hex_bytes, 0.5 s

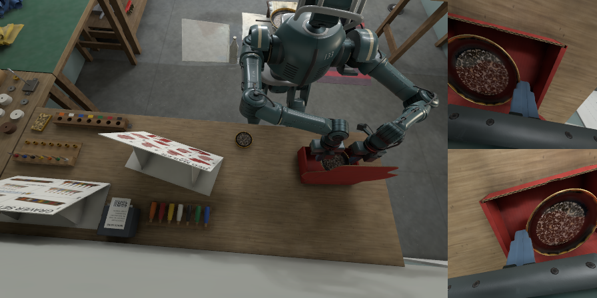R 424 800 285, 12 98 -13, 99 -12 -3, 0. L 564 799 274, -4 99 -14, 100 4 -3, 0. Base. Camera 906, 2 93 37, 100 -2 0

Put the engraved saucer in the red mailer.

85677CB6A800800800FFF861831B77800800800FFF800800800
